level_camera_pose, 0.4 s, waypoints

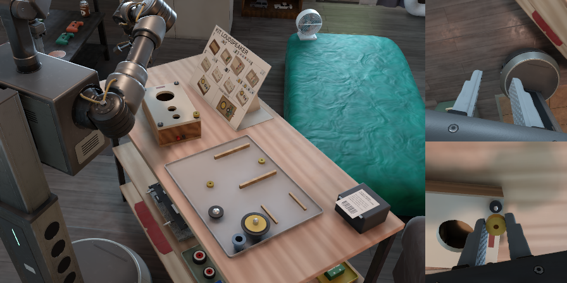R -278 925 1525, 0 100 1, -63 0 78, 24. L -692 840 1573, 0 100 0, 86 0 -50, 36. Base. Camera 1892, 0 64 77, 100 -1 0
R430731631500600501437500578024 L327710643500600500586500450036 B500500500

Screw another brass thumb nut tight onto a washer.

R431737631500600500437500578016
